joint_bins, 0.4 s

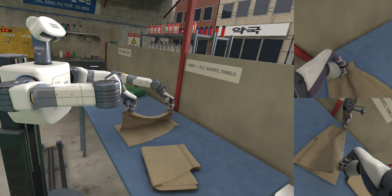R joints 96 2 -92 104 -121 79 -106, 455 154 188, 3 -6 -100, 86 51 0, 0, tips 14 38 125, 21 51 126, 2 49 126, -13 47 122, -27 49 110. L joints 79 50 -82 61 -104 46 -136, 745 397 122, 13 -32 -94, -92 -38 0, 0, tips 15 -38 125, 22 -52 126, 6 -52 127, -13 -47 121, -27 -49 110. Torso joints 661. Base. Camera 550 -807 580, 1 95 -30, 100 2 8

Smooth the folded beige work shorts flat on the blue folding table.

138 107 139 113 140 138 130 1 128 128 128 128 128 128 128 128 128 128 128 128 128 128 128 122 144 141 131 158 123 107 0 128 128 128 128 128 128 128 128 128 128 128 128 128 128 128 128 128 128 128
